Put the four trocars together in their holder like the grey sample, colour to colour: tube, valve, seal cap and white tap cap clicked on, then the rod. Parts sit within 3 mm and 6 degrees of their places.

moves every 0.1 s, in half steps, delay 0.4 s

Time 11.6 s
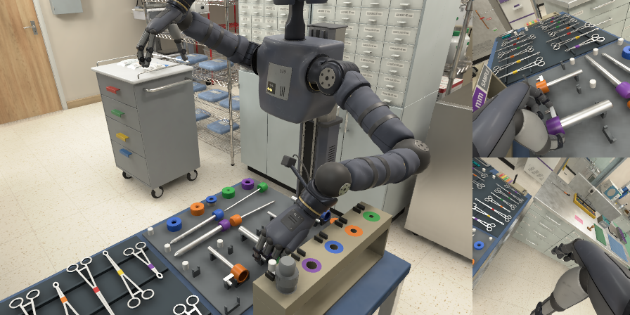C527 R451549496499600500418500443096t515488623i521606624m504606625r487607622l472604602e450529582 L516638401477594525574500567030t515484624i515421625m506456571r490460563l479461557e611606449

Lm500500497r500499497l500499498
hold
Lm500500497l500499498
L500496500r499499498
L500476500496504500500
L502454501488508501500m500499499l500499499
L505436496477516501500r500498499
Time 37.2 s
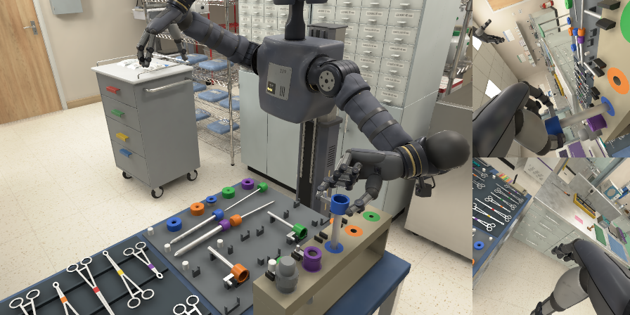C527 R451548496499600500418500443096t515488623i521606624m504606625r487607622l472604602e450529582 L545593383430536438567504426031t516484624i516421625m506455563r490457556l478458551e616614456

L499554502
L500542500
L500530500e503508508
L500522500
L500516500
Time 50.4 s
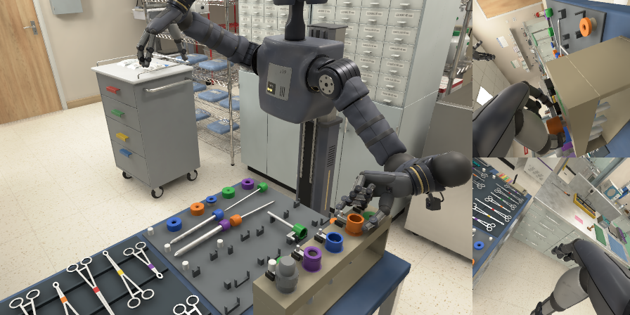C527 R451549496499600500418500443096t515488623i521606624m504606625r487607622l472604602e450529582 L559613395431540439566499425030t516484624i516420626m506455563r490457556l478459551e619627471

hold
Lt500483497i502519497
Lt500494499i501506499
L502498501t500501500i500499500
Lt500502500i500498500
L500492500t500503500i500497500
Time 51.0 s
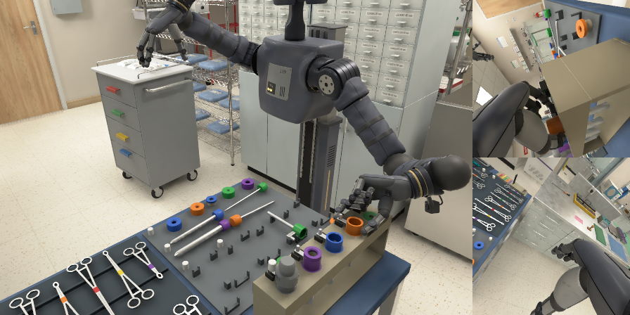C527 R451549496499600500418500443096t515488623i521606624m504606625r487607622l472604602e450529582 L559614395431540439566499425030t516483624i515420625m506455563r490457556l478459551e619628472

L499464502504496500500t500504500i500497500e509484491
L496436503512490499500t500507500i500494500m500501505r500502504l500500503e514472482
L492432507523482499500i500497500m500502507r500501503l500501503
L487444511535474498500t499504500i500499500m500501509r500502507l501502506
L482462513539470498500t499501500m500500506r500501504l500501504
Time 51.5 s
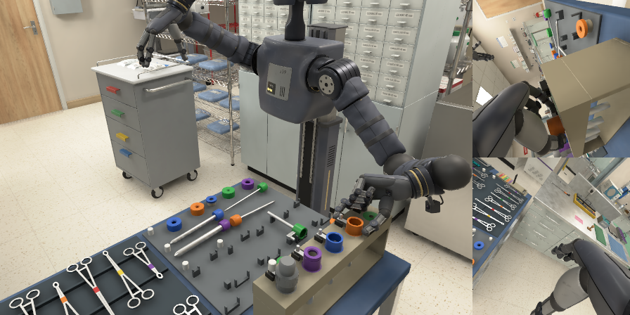C527 R451549496499600500418500443096t515488623i521606624m504606625r487607622l472604602e450529582 L559613395432541439566500425035t516486624i515417625m506455563r490457556l478459551e620626471

L479480514541468499500t499501500m500499504l500500503
L478494516541468499500r500500502l500500502
L477502518541468499500r500500502
L477510518541470499500m500500501r500500502
L477516518541470499500r500500502l501500501
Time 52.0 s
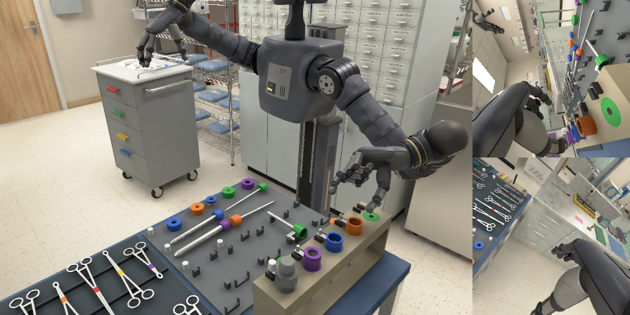C527 R451549496499600500418500443096t515488623i521606624m504606625r487607622l472604602e450529582 L557599397446559440581517444042t515493624i515414625m506457572r490460562l478460557e623620467

L477520518541468499500r500500502
L477524518541468499500
L476528517541470499500l500501501
L477530515541470499500
L477532515541468499500
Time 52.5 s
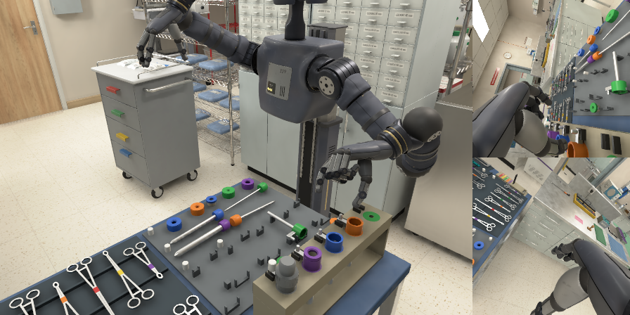C527 R451549496499600500418500443096t515488623i521606624m504606625r487607622l472604602e450529582 L551602403464581454593530480043t515493624i515414625m506456574r490460565l478460558e626618467

L478534516541468499500
L478536516542468497500e505488494
L478538516542468497500e504488493
L479540514539470498500e499494493
L479540514539470498500
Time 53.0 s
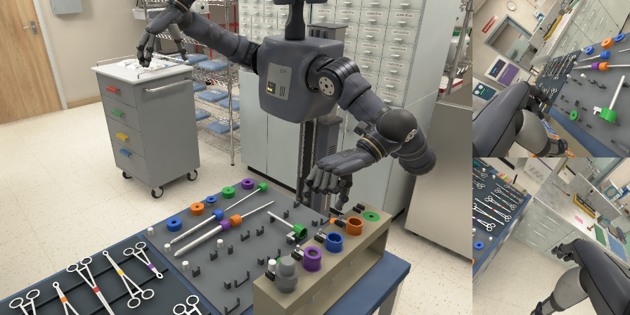C527 R451549496499600500418500443096t515488623i521606624m504606625r487607622l472604602e450529582 L545611408475595480594529521043t515493624i515414625m506456574r490460566l478461560e626616466

L482538513539470498500
L486534511535472498500
L489530508525480499500
L492522507515488501500
L495512504507494499500
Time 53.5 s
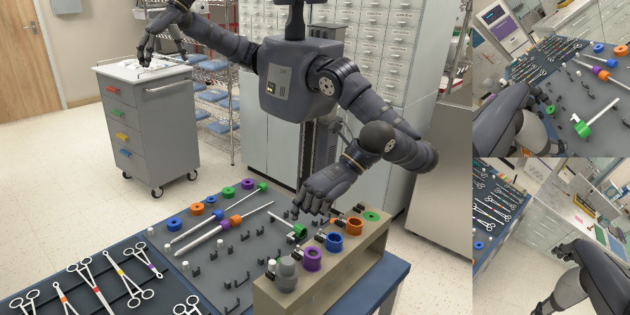C527 R451549496499600500418500443096t515488623i521606624m504606625r487607622l472604602e450529582 L539622413479597512583511555043t515493624i515414625m506456574r490460566l478461560e626614463

hold
L500500500500500500500
hold
L500502500
L498516504
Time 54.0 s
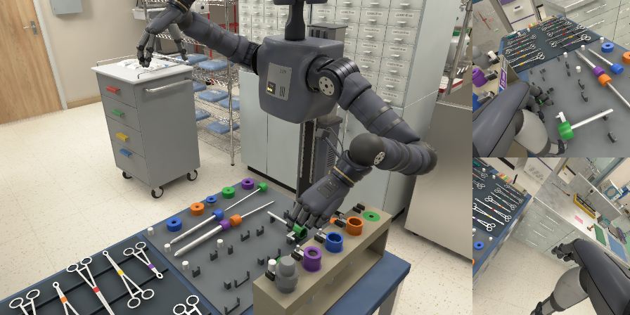C527 R451548496499600500418500443096t515488623i521606624m504606625r487607622l472604602e450529582 L537628415478594526574499567043t515493624i515414625m506456574r490460566l478461560e625614463

L494532508
L490540511
L490538511499500502500
L494528508
L497516505t500497500i499504500
L498508504t500496500i499505500
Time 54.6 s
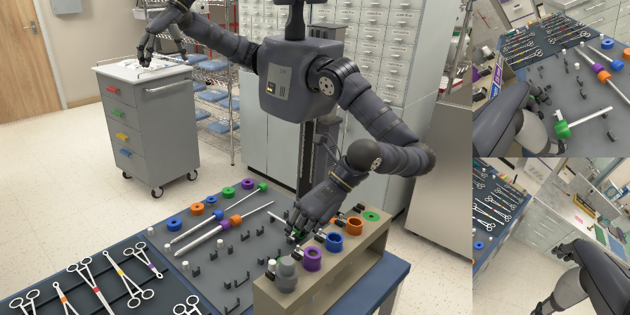C527 R451549496499600500418500443096t515488623i521606624m504606625r487607622l472604602e450529582 L536634417477594526574500567043t515493624i515414625m506456574r490460566l478461560e625617465

L499504502i500505500
Lt500496500i500505500
Lt500496500i500505500
Li500505500
Lt500501500i501500500
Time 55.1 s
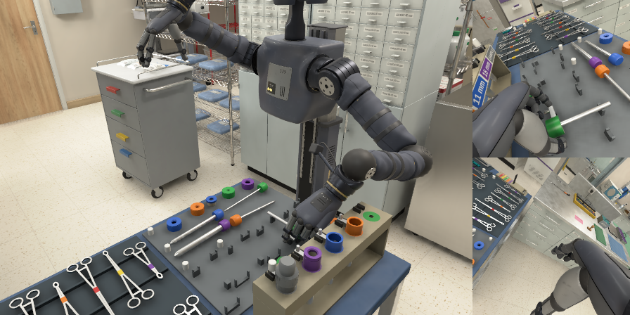C527 R451549496499600500418500443096t515488623i521606624m504606625r487607622l472604602e450529582 L535639418477594525574500567038t515490624i515418625m506456574r490460566l478461560e625619467

Lt501494499i501507499m500500499r500500499l501500499
Lt501486499i502515498m500500497r500500497l501500497
Lt501480497i502521496
Lm500500497r500500497
Lt501479497i502522496m500500497r500500497l501499497
Lm500500497
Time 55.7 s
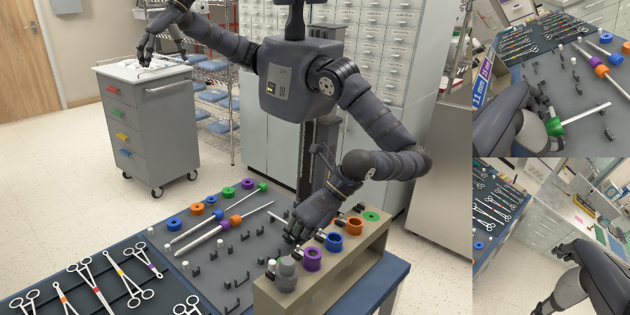C527 R451549496499600500418500443096t515488623i521606624m504606625r487607622l472604602e450529582 L535639418477594525574500567033t515487624i515421625m506456573r490460565l479461559e625619467

Lm500500497r500500497
Lm500500497r500500497l500500498
L500496500
L502480501496504500500m500500497r500499497l500500498
L504462502488508501500
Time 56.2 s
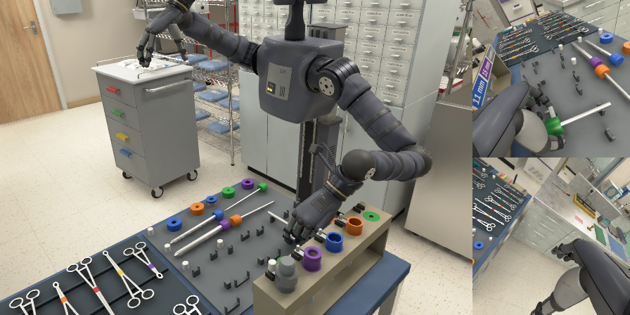C527 R451549496499600500418500443096t515488623i521606624m504606625r487607622l472604602e450529582 L535639418477594525574500567031t515486624i515422625m506456568r490460561l479460555e625619467

L511450501477518501500
L518444500465526502500t499480497m500499498r499499499l500499499
L525440499459530501500
L530438498456532502500
L531436496458532503500r500498499l500499499
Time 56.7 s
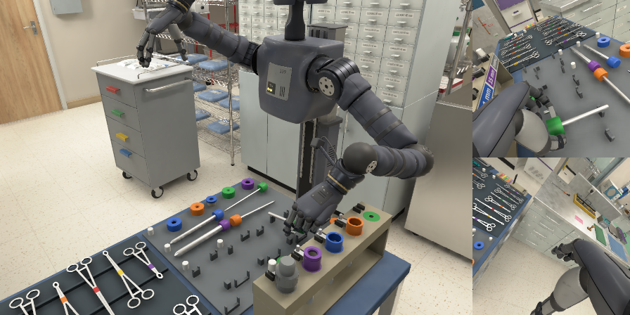C527 R451549496499600500418500443096t515488623i521606624m504606625r487607622l472604602e450529582 L536632417477596518579507561032t517486625i515422625m506456565r490459557l479460552e626617467

L534436495458530503500
L535438493456530502500
L537440494457532500500
L539442495459532501500
L538442492458530503500
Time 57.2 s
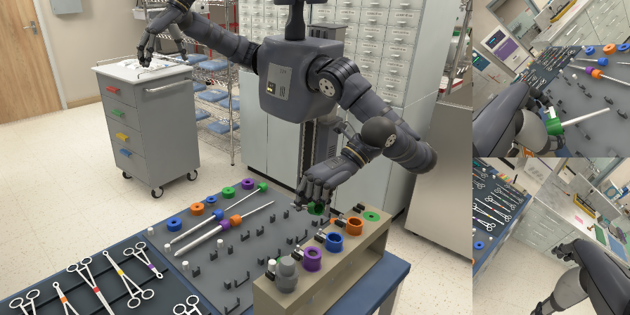C527 R451549496499600500418500443096t515488623i521606624m504606625r487607622l472604602e450529582 L544615415475596484591528529032t514486625i515423625m506455563r490457556l478459551e629618470

L539444491458530503500
L540448492456530502500
L540450492456530502500
L539454491459530501500
L539458491459532501500
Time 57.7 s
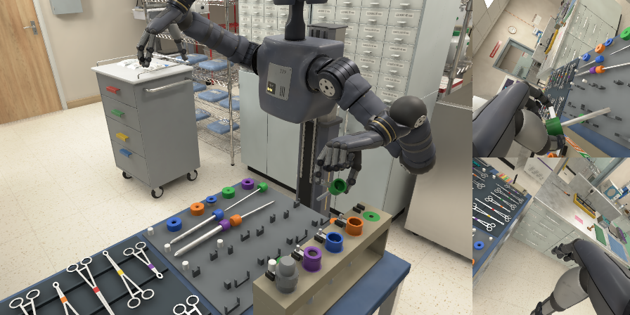C527 R451549496499600500418500443096t515488623i521606624m504606625r487607622l472604602e450529582 L554598412464583456593534488032t514486625i515423625m506455563r490457556l478458551e629619472

L537464490456532502500t502479497
L537472490456530502500
L535480489456530502500
L531494491459528501500
L526510493463526501500
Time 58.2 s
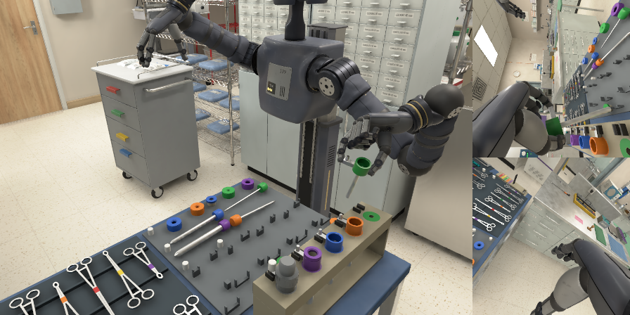C527 R451549496499600500418500443096t515488623i521606624m504606625r487607622l472604602e450529582 L564585409447559440583523449032t514486625i515423625m506455563r490457556l478458551e627619469

L516524495474518502500e497512510
L508530497486510502500
L503522499494504499500
hold
hold
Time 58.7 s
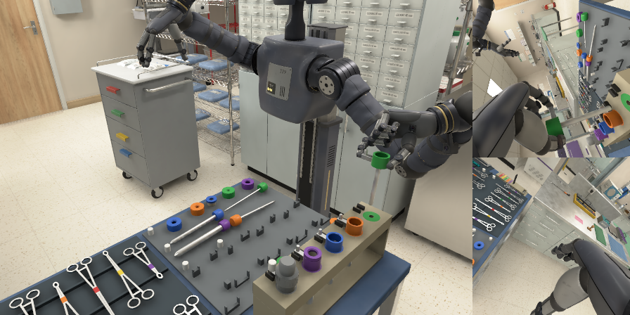C527 R451549496499600500418500443096t515488623i521606624m504606625r487607622l472604602e450529582 L571584407430536438567503426032t515486625i515423625m506455563r490457556l478458551e624621469

hold
L499502502504496497500
L497504501509492496500
L497506501512492495500
L496506503509492496500
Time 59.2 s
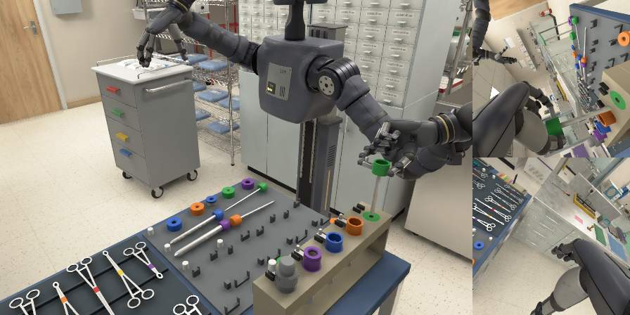C527 R451549496499600500418500443096t515488623i521606624m504606625r487607622l472604602e450529582 L572587406429534438566500425032t515486625i515423625m506455563r490457556l478458551e624622470

L499508502
L500508500503498499500
hold
hold
hold
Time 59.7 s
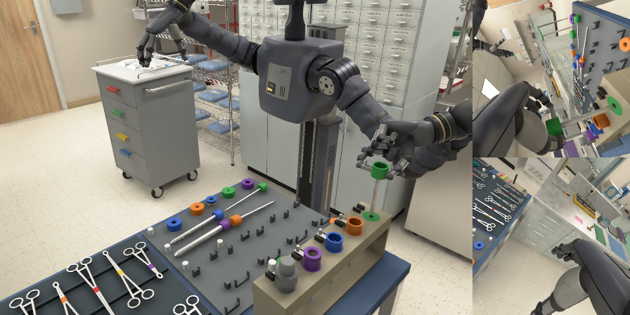C527 R451549496499600500418500443096t515488623i521606624m504606625r487607622l472604602e450529582 L571589407435541437571503429032t515486625i515423625m506455563r490457556l478458551e625623471

L499508502
L499514502
hold
L500502500
hold
hold
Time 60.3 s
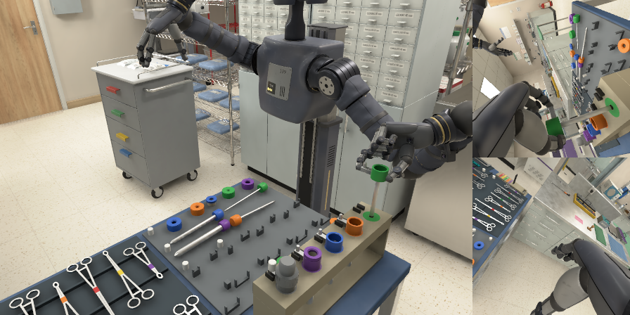C527 R451549496499600500418500443096t515488623i521606624m504606625r487607622l472604602e450529582 L571591407435542437571504430032t515486625i515423625m506455563r490457556l478458551e625624472

L502516501500506500500
L502536501498510499500
L500552500498508499500
L500562500
L500562500
L502554501
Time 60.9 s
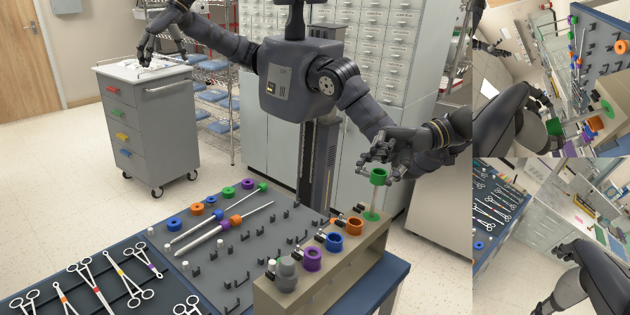C527 R451548496499600500418500443096t515488623i521606624m504606625r487607622l472604602e450529582 L571595407433542439569503427032t515486625i515423625m506455563r490457556l478458551e624625473

L501542503
L499530502
L500520500
L500516500
hold
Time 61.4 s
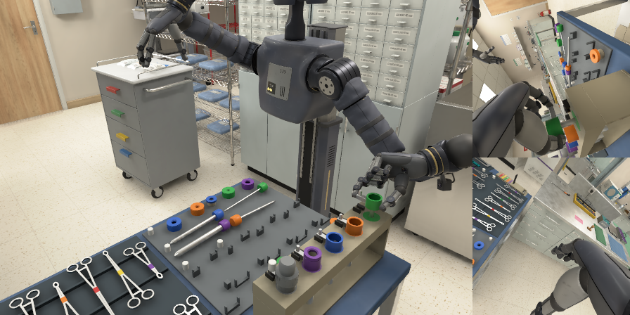C527 R451548496499600500418500443096t515488623i521606624m504606625r487607622l472604602e450529582 L571610407432542440567503426032t515486625i515423625m506455563r490457556l478458551e622631480

hold
hold
hold
hold
Lt501489499i501511499
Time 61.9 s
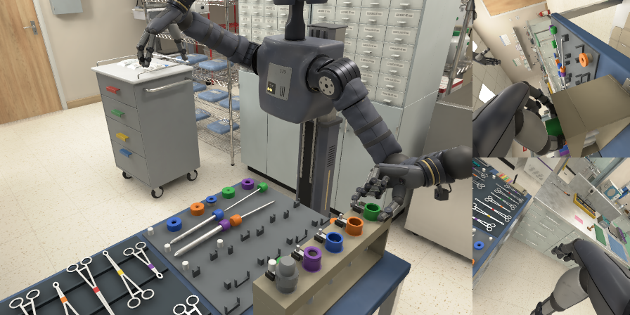C527 R451548496499600500418500443096t515488623i521606624m504606625r487607622l472604602e450529582 L571615407432542440567503426032t514486625i515423625m506455563r490457556l478458551e621633481

L500498500t501500500i500501500
Lt500502500i500499500
L497494501t500503500i500497500
L488474505t499503500i500497500e507492495
L474454516503498499500t500506500i500493500m500501503r500501502l500501501
L441464535508496497500m500500506r500503503l501502505
L410482552514492494500t500499500i500496500m500500506r500501505l500501504
L401494557524482488500t501497500m500500506r500501503l501502504
L405500552535474484500t500497500i500503500m500501506r500501507l500501505
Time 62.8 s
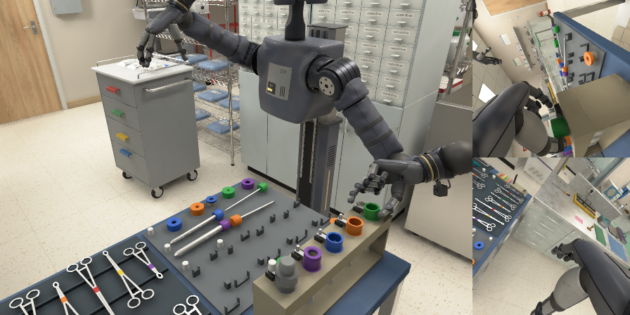C527 R451549495499600500418500443096t515488623i521606624m504606625r487607622l472604602e450529582 L569609408433543440568503426043t515495625i515418626m506456563r490457556l478459551e623631480

L412504549540472484500t500489500i500511500r500501506l501501505
L416504544540472484500t500489500
L417506543540472484500t500490500i500504500
L415506542540472483500t500501500i500502500
L415506542540474483500t501495499i501509498m500500499r500500499l500499499
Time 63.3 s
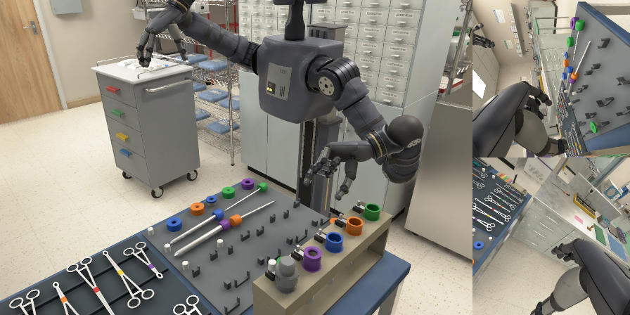C527 R451548496499600500418500443096t515488623i521606624m504606625r487607622l472604602e450529582 L544608422450565443581511442039t515491625i515418626m506457573r490460565l478461558e622630478

L418508541538474484500t500501500i500502500m500500501r499500500l500499500
L419512539538474484500t501492499i501508499m500500499r500500499l500500499e460434425
L422514538538474484500t500499500i500497501m500500501r500500501l500500501e444442430
L423514537535474484500e427462442
L423516537534474486500i499496500e406498460
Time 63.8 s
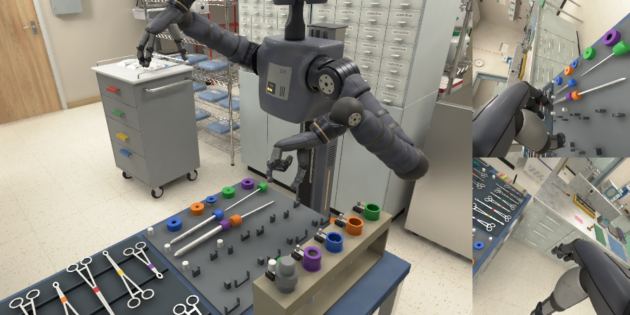C527 R451549496499600500418499443096t515488623i521606624m504606625r487607622l472604602e450529582 L522611434476589463594513469024t515482624i516429625m506457574r490460566l479461559e619615459

L416518540531476487500e383526478
L406526546528480490500
L402532551520486492500
L408538552509492496500
L429540542
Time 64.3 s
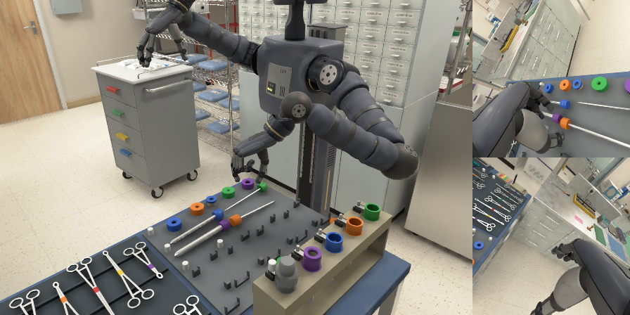C527 R451548496499600500418499443096t515488623i521606624m504606625r487607622l472604602e450529582 L502616446496600491600504496024t515481624i515426625m506457574r490460567l478461560e596609445

L458540525
L481530510
L495516504
L500504500
hold
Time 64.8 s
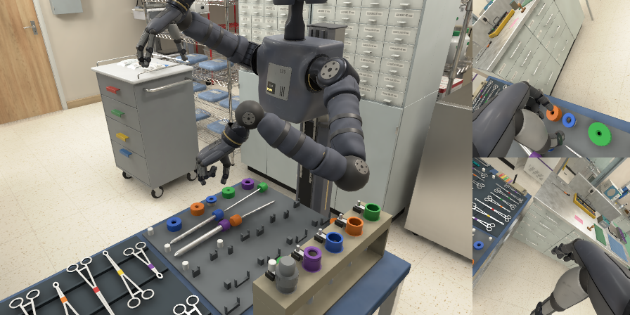C527 R451549496499600500418500443096t515488623i521606624m504606625r487607622l472604602e450529582 L481627458501600500600499503024t515481624i515426625m506457574r490460567l478461560e573617449

hold
L501516498
L501534498502502501500
L502542501
L500540500500500500500
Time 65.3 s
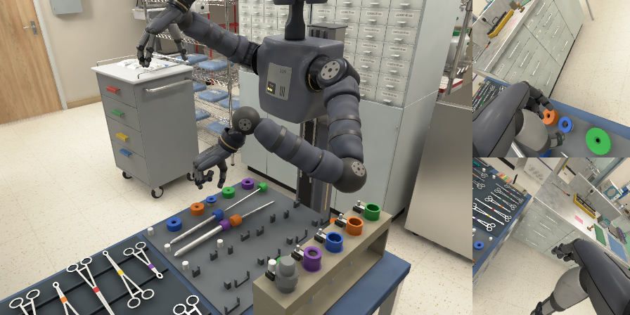C527 R451549496499600500418500443096t515488623i521606624m504606625r487607622l472604602e450529582 L480629458500600500600500503024t515481624i515426625m506457574r490460567l478461560e573618449

L500530500
L500518500t500496500i500503500
L500508500t500495500i500504500
hold
Lt500496500i500504500
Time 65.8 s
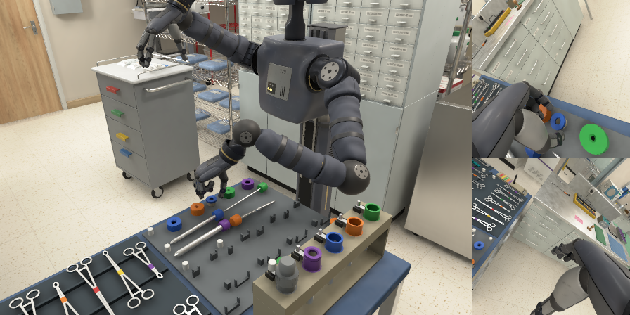C527 R451549496499600500418500443096t515488623i521606624m504606625r487607622l472604602e450529582 L480638458500600500600500503024t515481624i515426625m506457574r490460567l478461560e577622452

Lt500496500i500504500
Li500504500
Lt500501500i500499500
Lt500495499i501506499m500500499r500500499l501500499
Lt501488497i502512497m500500497r500500497l501500497
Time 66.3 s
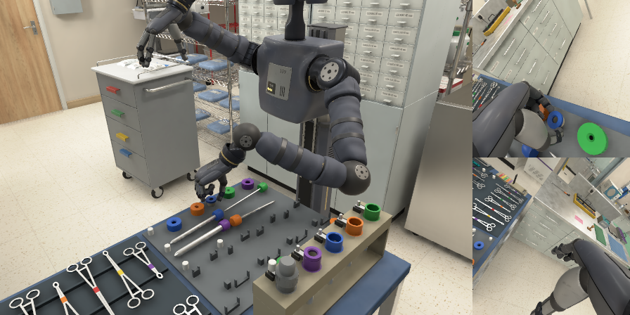C527 R451549496499600500418500443096t515488623i521606624m504606625r487607622l472604602e450529582 L480639458500600500600500503016t516475624i515430625m506457574r490460567l478461560e577622452

Lt501483495i502517495
Li502515496m500500497r500500497
Lt501484496i502516496m500500497r500500497l501500497
Lm500500497r500500497
L502498501m500500497r500500497
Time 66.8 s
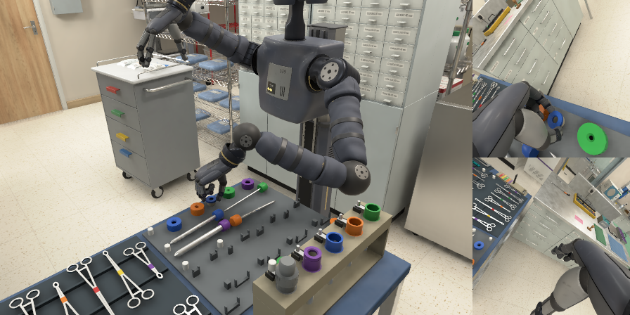C527 R451549496499600500418500443096t515488623i521606624m504606625r487607622l472604602e450529582 L480639458500600500600500503013t516473624i516433625m506457572r490460564l479461558e577622452

L505478496500498500500m500500497r500500497l500500498
L512456486500496500500
L534444461500492500500m500500497r500499497l500500498
L556442435500490500500
L568444420500490500500m500500497l500499498
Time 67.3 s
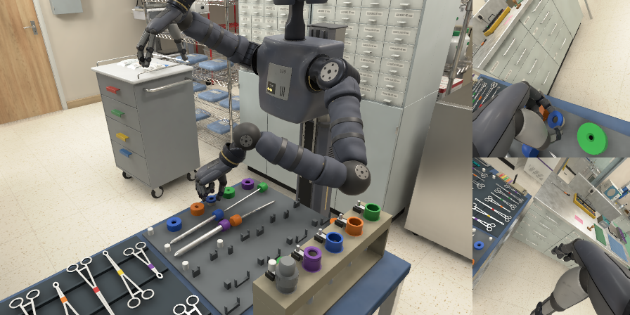C527 R451549496499600500418500443096t515488623i521606624m504606625r487607622l472604602e450529582 L480638458500600500600500503013t516473624i516433625m507457568r490460560l479461555e577621451

L572450418500490500500
L572454418500490500500m500499498r499499499
L570454417500490500500
L571456415501490498500m500498499l500499499e553462494
L574458414501490498500m500499500r500499499e547464497
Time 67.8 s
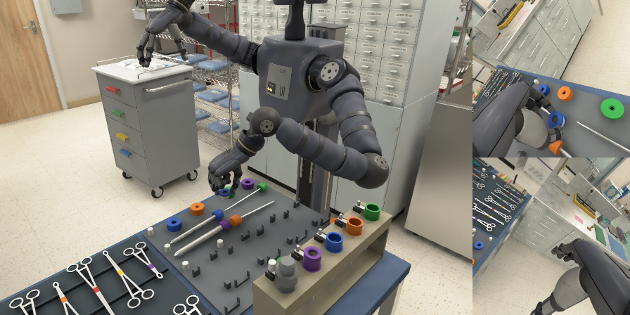C527 R451548496499600500418500443096t515488623i521606624m504606625r487607622l472604602e450529582 L495623440500600500599500512013t516473624i516433625m507457564r490459557l479460552e589611445

L574462414500490500500
L574462414498490499500
L574464414498490499500
L572466413500490500500
L574470414501490498500
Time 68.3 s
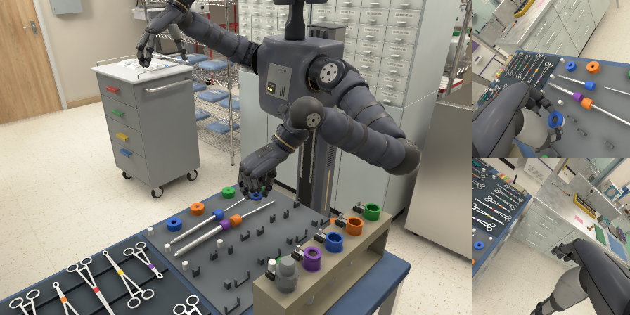C527 R451548496499600500418500443096t515488623i521606624m504606625r487607622l472604602e450529583 L515611417499600501598500521014t516473624i516433625m507455563r490458556l478459551e604600444

L574472414499490497500
L571480415498490499500
L566490424500490500500
L546506445500492500500
L525518468498494499500
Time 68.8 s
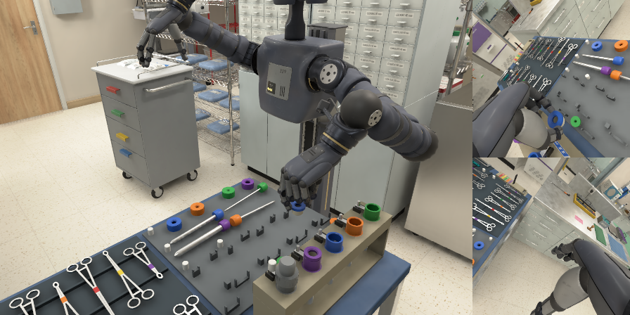C527 R451549496499600500418500443096t515488623i521606624m504606625r487607622l472604602e450529583 L535602393500600501595500531014t516473624i516433625m507455563r490458556l478459551e611591443

L511516488
hold
hold
hold
hold
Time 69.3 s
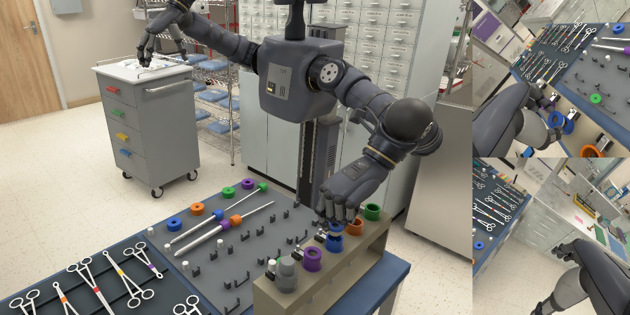C527 R451549496499600500418500443096t515488623i521606624m504606625r487607622l472604602e450529583 L547603380499600501593500537014t516473624i516433625m507455563r490458556l478459551e612589443

hold
L497502501
hold
hold
L500498500
hold
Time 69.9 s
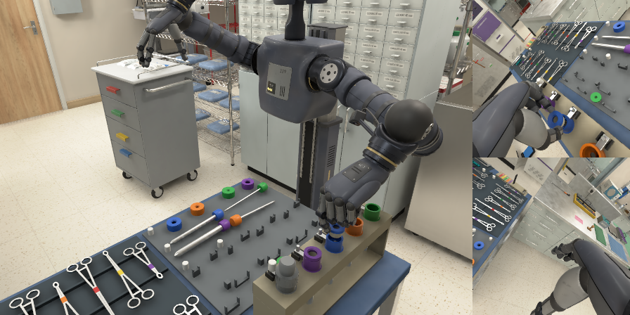C527 R451549496499600500418500443096t515488623i521606624m504606625r487607622l472604602e450529582 L546603380500600500593500537014t516473624i516433625m507455563r490458556l478459551e612589443

L502500501
L503504499498500499500
L501508498
L500510500
L499512502
L500516500
L500518500
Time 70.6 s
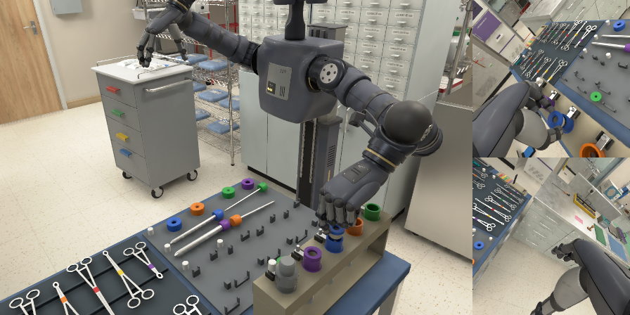C527 R451548496499600500418500443096t515488623i521606624m504606625r487607622l472604602e450529582 L547604380500600500593500537014t516473624i516433625m507455563r490458556l478459551e612589443

L500518500
L500516500
hold
hold
L500502500t501488497i501512497r500499500
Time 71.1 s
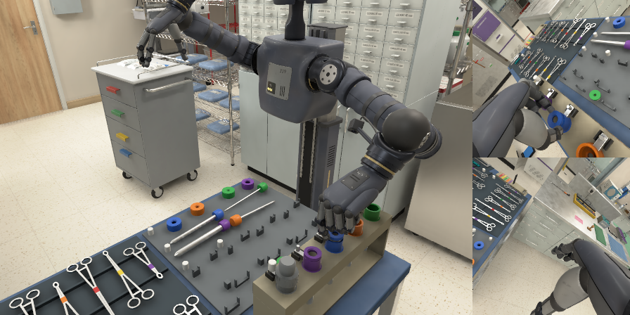C527 R451548496499600500418499443096t515488623i521606624m504606625r487607622l472604602e450529582 L546608380500600499593500537014t516473624i516433625m507455563r490458556l478459551e612591444

L500500500t500496499i500504499
Lt500501500i500499500r500501500
L500496500t500502500i500498500r500501500
L503468504t500503500i501497500
L503444511t500504500i500496500
L509458539t500505500m500501505r500500503l500500503e510508507
L516486565m500502507r500501504l500501503e518548523
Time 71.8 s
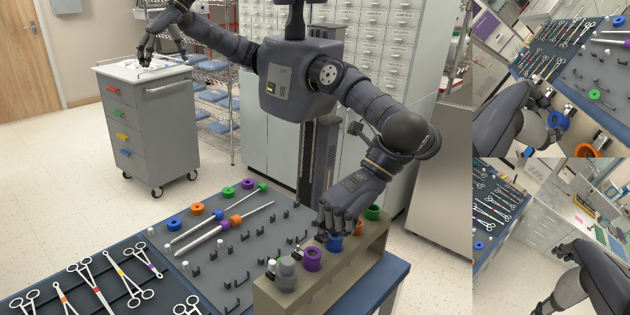C527 R451549496499600500418500443096t515488623i521606624m504606625r487607622l472604602e450529582 L546608380500600500593500537016t516474624i515431625m507455563r490458556l478459551e613591444

L523508577m500502507r500501508l501502506
L527526586i500499500m500500506l500501503
L529544596500502500500t500501500m500500505e522586554
L532554600496506498500r500500502l500500502
L530558599490514497500r500500502
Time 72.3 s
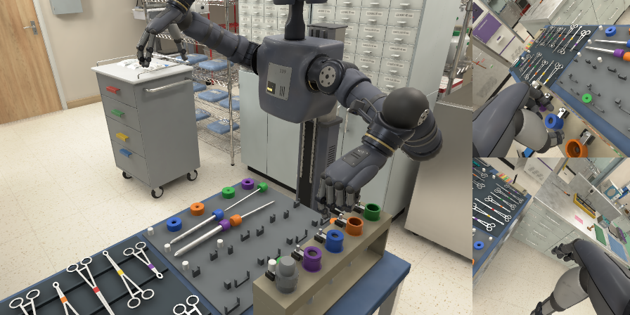C527 R451549496500600500418500443096t515488623i521606624m504606625r487607622l472604602e450529582 L550601392500600499593501537022t516479624i515427625m507457569r490459560l478460554e615598448

L528562598484524496500e536568584
L526564594480530494500l500500502e543554592
L524562584479534493500e531550593
L520556566479532493500l501500501
L512544542484522496500
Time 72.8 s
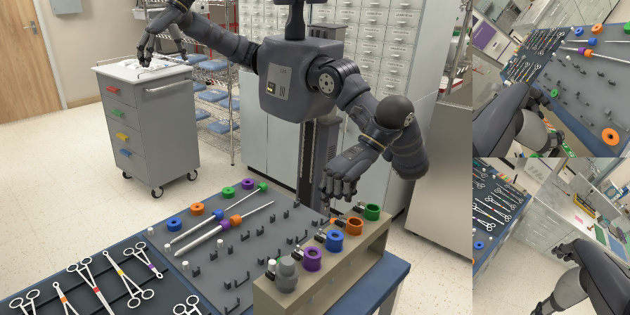C527 R451549496500600500418500443096t515488623i521606624m504606625r487607622l472604602e450529582 L558615418500600491596502527023t515480624i515426625m507457574r490459566l478460558e622621467

L506530519492512498500
L502514505498506499500
hold
hold
hold
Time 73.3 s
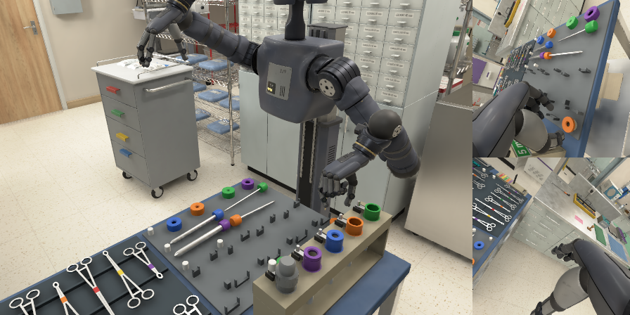C527 R451548496499600500418500443096t515488623i521606624m504606625r487607622l472604602e450529582 L562628432501597474600501504024t515480624i515426625m507457574r490459566l479460559e627631487

L499518497
L500536491
L501542489
L501538489
L499528493
L500516496498500499500t500496500i500504500
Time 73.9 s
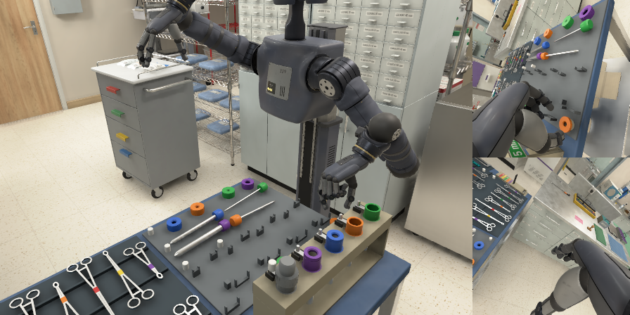C527 R451549496499600500418500443096t515488623i521606624m504606625r487607622l472604602e450529582 L562632432501597475600500503024t515480624i515426625m507457574r490459566l479460559e627632489

L499508497i500505500
L500504500
Lt500496500i500505500
Lt499497500i499505500
Lt500497500i500505500
